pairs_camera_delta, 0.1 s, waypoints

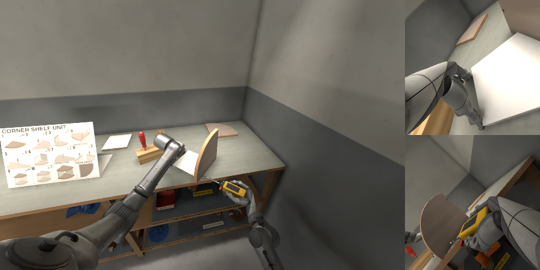R 138 262 691, -83 -29 47, 54 -57 61, 35, tips 14 22 133, 27 73 135, 8 74 135, -11 71 131. L -149 141 869, -11 78 62, -41 53 -74, 104, tips 9 10 133, 25 -112 135, 6 -113 135, -11 -113 131. Base. Head 20 33. Camera 610, 0 -84 -55

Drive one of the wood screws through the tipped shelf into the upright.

R: position x=-10 y=-3 z=+5 rotation rx=+0.5 ry=-0.3 rz=-0.3 grip=-14 thumb thumb_x=-4 thumb_y=+46 thumb_z=-19 index index_x=-5 index_y=-28 index_z=-12 middle middle_x=-2 middle_y=-18 middle_z=-7 ring ring_x=+1 ring_y=-7 ring_z=-2 | L: position x=+0 y=+0 z=+0 rotation rx=-0.4 ry=-0.5 rz=-0.7 thumb thumb_x=+0 thumb_y=+0 thumb_z=+0 middle middle_x=+0 middle_y=+0 middle_z=+0 | base forward=+0 left=-1 turn_left=+0.0 | head pan=-0.3 tilt=+0.2
